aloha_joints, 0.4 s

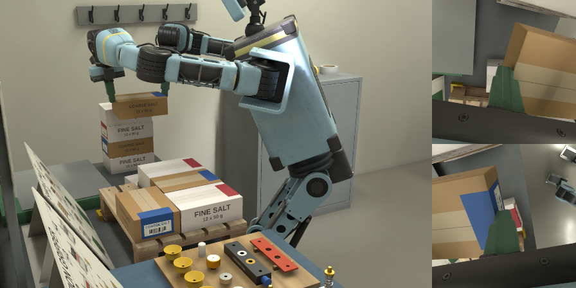R joints 122 6 -80 97 93 -96 148, 421 60 1074, 10 7 -99, -82 -56 -13, 0. L joints 124 25 -89 68 104 -100 -10, 583 165 1075, -10 -6 -99, -82 -57 11, 0. Torso joints 435. Base. Camera -53 1750 1453, 16 -94 -31, -99 -16 -1
[2.171, 0.439, -1.551, 1.193, 1.807, -1.753, -0.178, 0.00, 2.121, 0.106, -1.389, 1.699, 1.632, -1.676, 2.575, 0.00, 0.435, 0.000, 0.000, 0.000]

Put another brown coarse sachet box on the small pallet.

[2.233, 0.563, -1.506, 1.363, 1.885, -1.782, 0.191, 0.00, 2.148, 0.148, -1.301, 1.654, 1.675, -1.721, 2.206, 0.00, 0.435, 0.000, 0.000, 0.000]
